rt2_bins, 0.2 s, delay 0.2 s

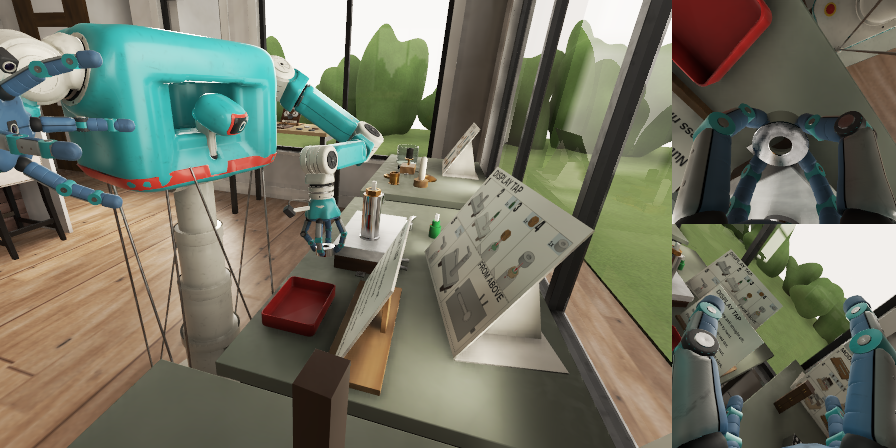R 355 -340 381, 70 71 -7, 71 -70 -4, 126, tips 0 -73 123, 72 0 123, 0 72 123, -72 0 123. L 342 109 69, 16 -7 -99, -93 -36 -12, 40, tips 0 25 121, 29 0 122, 0 -28 122, -25 0 121. Base. Camera 754 -510 439, -49 79 -38, 84 54 4

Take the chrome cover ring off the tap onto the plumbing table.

0 128 128 128 128 128 128 0 128 128 128 128 128 128 128 128 128 128 128 128 127 127 116 131 132 129 204 128 128 128 128 127 127 129 128 127 128 128 127 128 128 128
